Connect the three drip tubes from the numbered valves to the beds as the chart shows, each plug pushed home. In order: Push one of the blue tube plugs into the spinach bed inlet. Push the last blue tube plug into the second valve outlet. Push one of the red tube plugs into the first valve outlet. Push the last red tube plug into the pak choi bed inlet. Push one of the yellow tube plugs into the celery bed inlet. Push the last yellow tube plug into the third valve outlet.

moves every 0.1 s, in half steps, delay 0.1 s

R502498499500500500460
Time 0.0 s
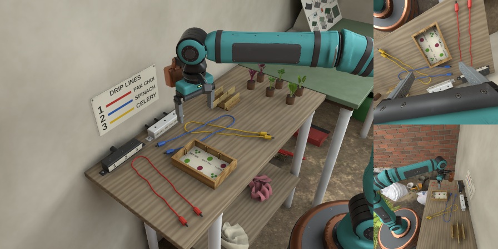C539 R499663462500600500420500440110

R497500504500500500460
R490506512500500500460
R477522525501494502460
R462540539504486504468
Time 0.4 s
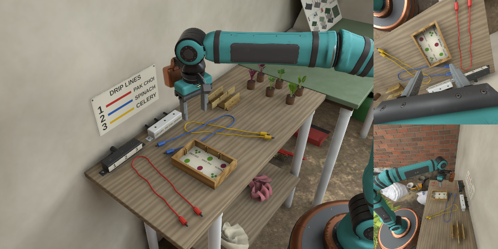C539 R498664463500600500420500440055

R447556551511466513500
R436566559519444520500
R436566559521424530500
R436562555521416534500
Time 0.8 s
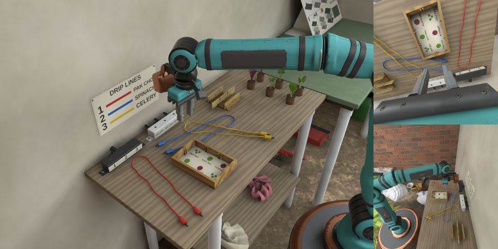C539 R488674472492600506435499424034

R440556550519414538500
R444552544514416538500
R447548538510418538500
R453548532505422538500
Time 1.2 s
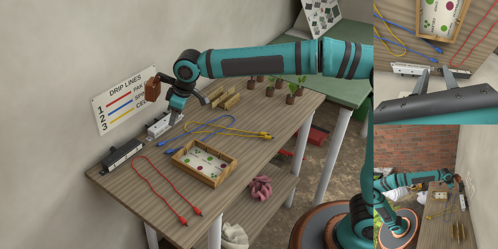C539 R478684480469595505480499402034

R456546529500428536500
R460548527497432535500
R462550523494436532500
R467552519492442529500
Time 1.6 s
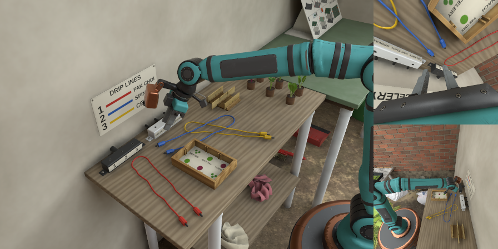C539 R470693485452587488523500403034

R478552513493452521500
R489550505493464517500
R497542499495476512500
R502532499496486506500
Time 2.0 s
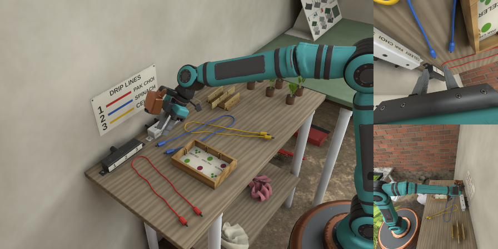C539 R466702487447580471548500412034

R502520499
hold
hold
R504496498
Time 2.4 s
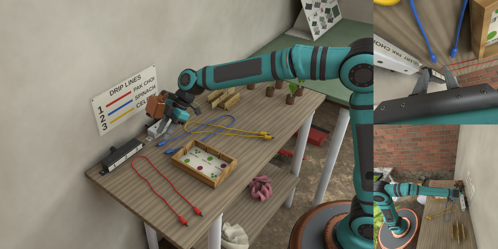C539 R466706487447579468552500414034

hold
hold
hold
hold
R504494498
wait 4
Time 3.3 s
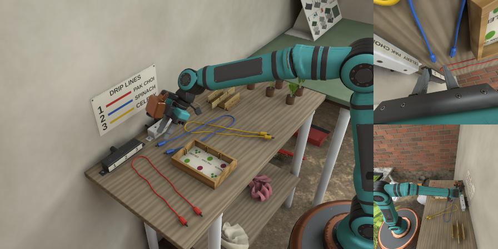C539 R466705487447579468552500414034

R500502500496500509500
R497510499490500516500
R495520498484500526500
R495528498481502530500
R497532499483502529500
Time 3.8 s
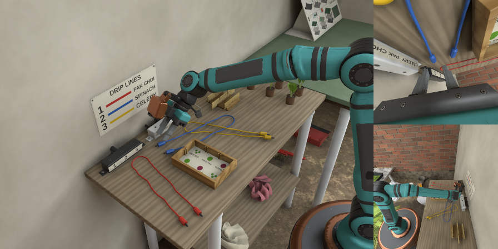C539 R466707486443575465552500415034

R498532501486502525500
R500528500489500519500
R502522499493500513500
R502512499
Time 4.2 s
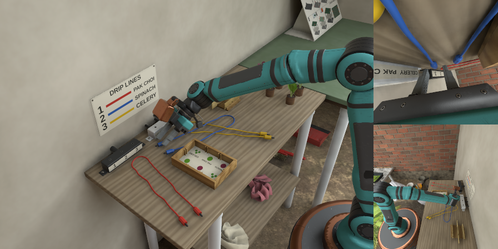C539 R465713486431560459551500414034

hold
hold
R503498501500500500466
hold
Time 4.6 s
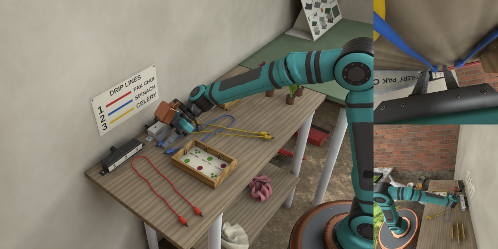C539 R465715486430557458551500414034

R503496501
hold
hold
hold
R502484499
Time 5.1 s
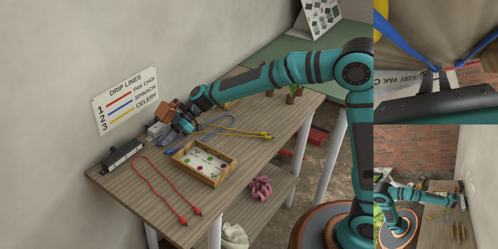C539 R465715486430557458551500414014

R502468499502498499500
R505450497507490492500
R507438496513478482500
R513428498523464470500
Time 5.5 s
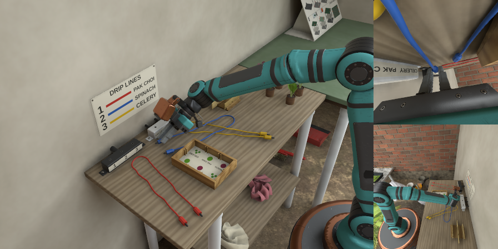C539 R465710486432560457554500416014

R517426503530454462500
R527428509539450458500
R536436518544446458500
R546446529550444462500
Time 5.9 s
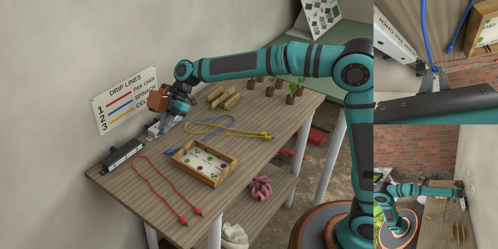C539 R468698487459580456574501433014

R555458539552444465500
R561474546556442470500
R564486551558442473500
R561496555561442479500
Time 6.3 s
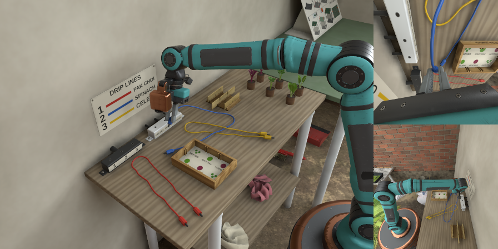C539 R476692493488596475592501461014

R560502557562442485500
R554506563564442490500
R545508567564442495500
R526512574565442501500
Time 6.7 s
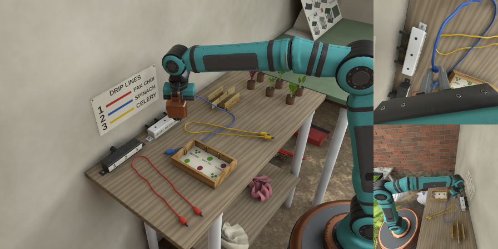C539 R486693503499600509600501494014

R503516577563442504500
R478518572556446510500
R461520560548454512500
R454518547538464513500
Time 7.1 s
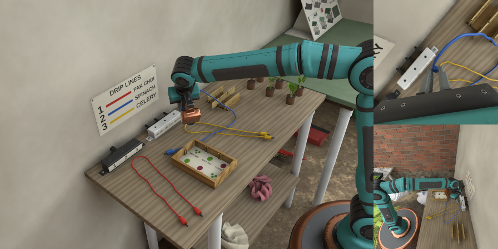C539 R486695515491592538597500523014

R459516538528472511500
R469512527517482507500
R480508519
R489502510
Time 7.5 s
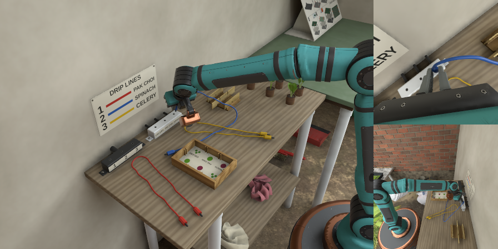C539 R479699523477583552592500540014

hold
hold
hold
R500506500
R498514501
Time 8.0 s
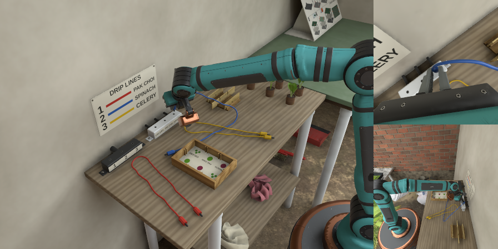C539 R477699523477582552591500541014

R498520501
R500520500
R502518499
R502516499
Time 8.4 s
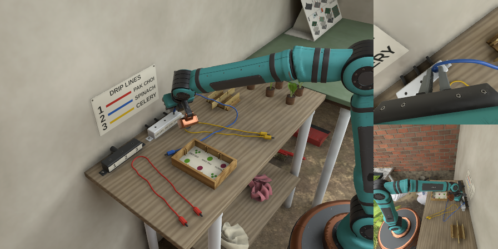C539 R477702524477582552591500541014

R502516499
R502520499
R502522499
R502524499
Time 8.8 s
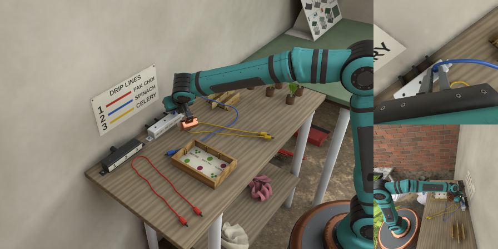C539 R477704524476581553591500541014

R502530499
R502532499
hold
hold
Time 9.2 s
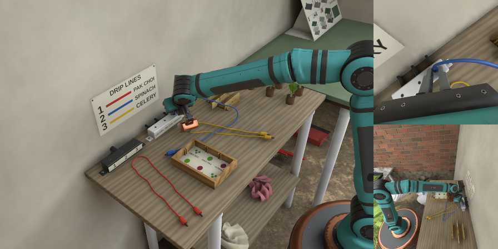C539 R477706524476581554591500541014

hold
R502516499
R502504499
R502496499
R502490499
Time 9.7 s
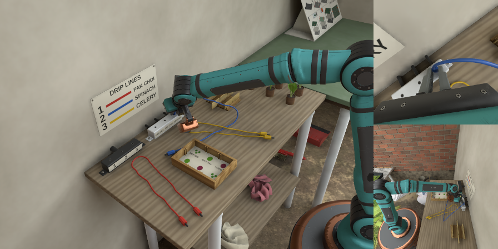C539 R477706524476581554591500541014

hold
R504490498
hold
hold
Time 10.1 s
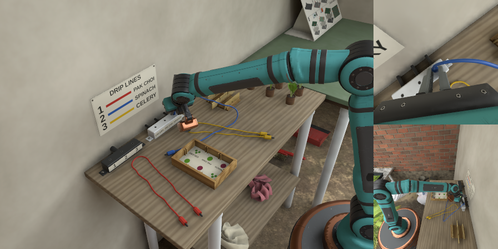C539 R477706524477582552591500541014

R504496498500500500500
hold
hold
hold
R502496499
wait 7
R502496499500500500520
hold
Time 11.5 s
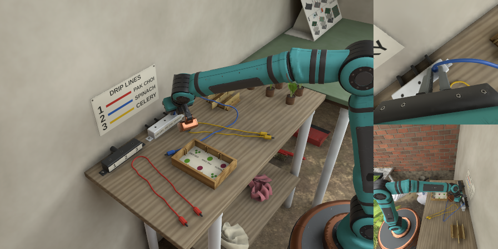C539 R477706524477582552591499541014

hold
R503498501
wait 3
R506482490501498502500
R511464481499500503500
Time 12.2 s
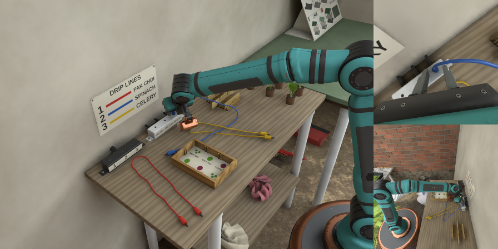C539 R477706524477582552591499541034

R519444466496506500500
R524434454487514496500
R525436438472528489500
R524444423458544487500
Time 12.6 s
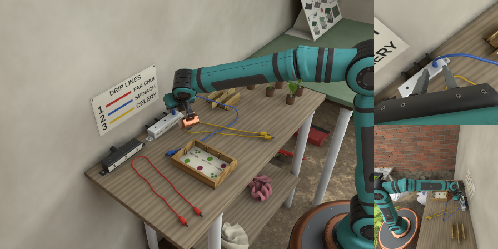C539 R479699519479584551592500538034

R519464412445556487500
R511480405437562491500
R504496404433564496500
R497504405431566501500
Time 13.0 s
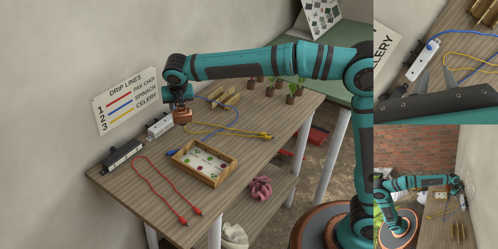C539 R482692506496596529599501510034

R492510408430566508500
R488514410431566514500
R484518410435566521500
R481520413437564527500
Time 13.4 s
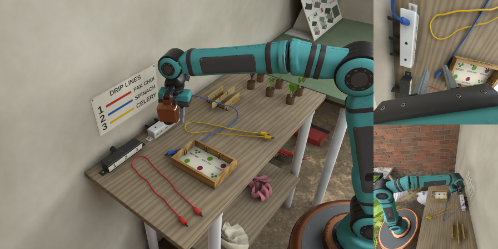C539 R481693490496600491596501472034

R481528422445560530500
R482538437454552530500
R487544460466542526500
R493546481475532521500
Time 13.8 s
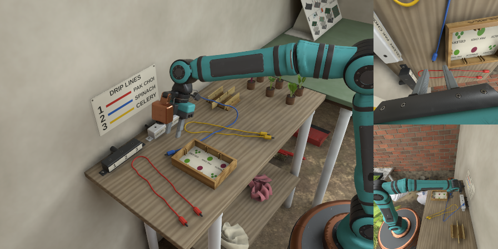C539 R477698476474590465580500440034

R497538495485520514500
R502528499
R502516499
R502506499
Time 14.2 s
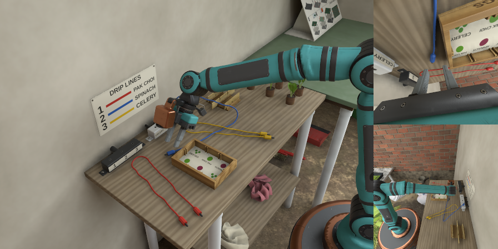C539 R476705474460582460571500430034

hold
hold
R499502498493500508495
R496508496485500514500
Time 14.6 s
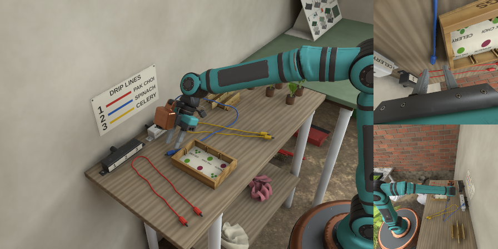C539 R476706474459582459571500429034

R495518494478500522500
R496524496477500525500
R498528496477500525500
R500528500479500521500
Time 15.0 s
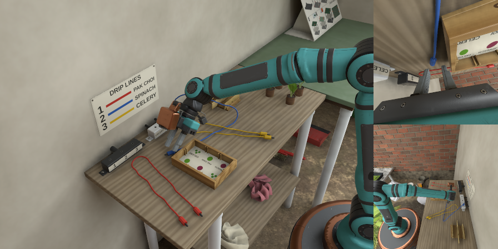C539 R475710473450571450571500429029

R500524500485500514500
R502520499491500509500
R502510499
hold
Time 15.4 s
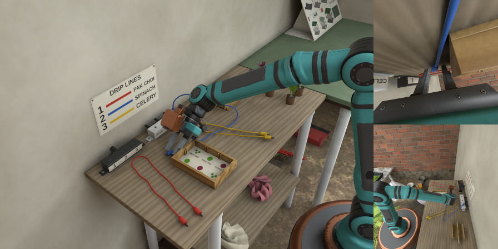C539 R474714473445563445571500429029

hold
R502498499500500500471
hold
hold
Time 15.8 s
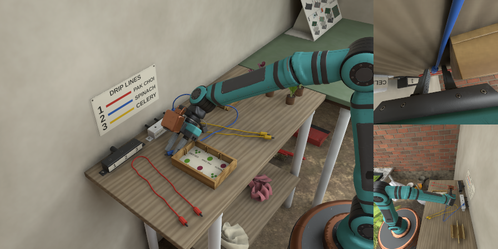C539 R474715473444562444571500429019

hold
hold
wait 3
R503482501
R503466501502498499500
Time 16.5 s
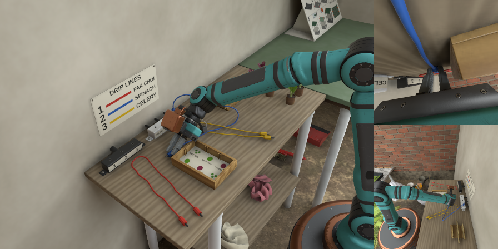C539 R474715473444562444571500429014

R505444502508496494500
R504428500515494486500
R504414498528490475500
R498410496535488467500
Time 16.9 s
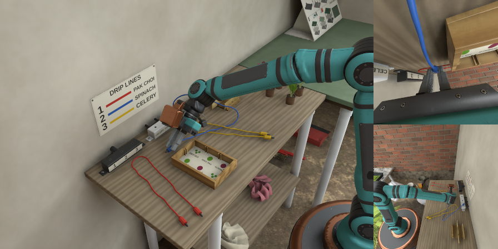C539 R475708473448566446572500431014

R483418488544486462500
R468436480546484462500
R453458472548484462500
R447476466551484463500
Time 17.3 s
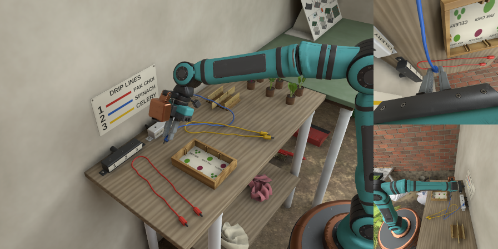C539 R472695471467585460578500437014

R445490465554484464500
R443496466554484464500
R442502469555482466500
R440504470555482466500
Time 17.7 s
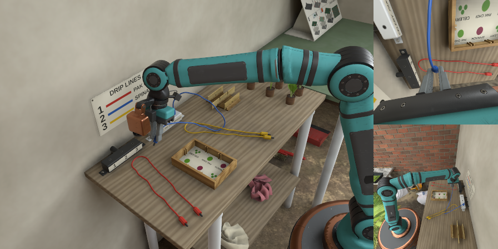C539 R463692466490599486583500445014

R436506474555484468500
R431506479556484470500
R425510488555484472500
R420514500556484474500
